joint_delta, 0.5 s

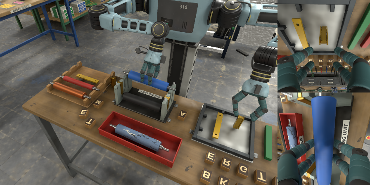R joints 87 19 -91 116 -117 94 94, 422 2 946, 40 -4 -91, -91 -4 -40, 32, tips 20 -24 130, 19 25 131, -19 25 131, -19 -24 131. L joints 66 102 -75 126 -104 58 121, 430 412 935, 44 1 -90, -2 100 0, 43, tips 18 30 131, 19 -30 132, -19 -30 131, -19 29 131. Torso joints 677. Base. Camera 1025 273 1469, -65 -35 -67, -46 89 -1

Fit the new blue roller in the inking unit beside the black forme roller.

R465525474514448449514485t500535482i499449462m499449461r499549465 L500500500499501499499499i500500500m500500500r500500500 B500500500
